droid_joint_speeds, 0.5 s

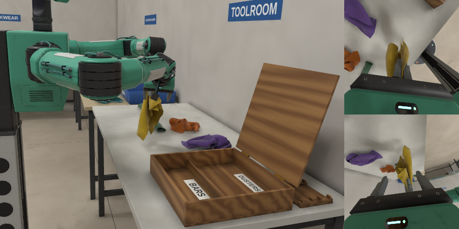R joints 92 70 -91 124 118 -50 -32, 481 -178 1124, 9 73 -68, -98 19 7, 81. L joints 94 16 -85 102 -82 95 20, 495 -27 1113, -6 -1 -100, -92 -39 6, 3. Torso joints 702. Base. Camera 175 -1433 1378, 28 93 -24, 96 -28 4

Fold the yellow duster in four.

[-0.02, -0.13, 0.11, -0.14, 0.20, -0.08, -0.38, 0.23, 0.13, 0.18, 0.15, 0.12, 0.10, 0.16, -0.62, 0.95, -0.001, 0.000, 0.000, 0.000]
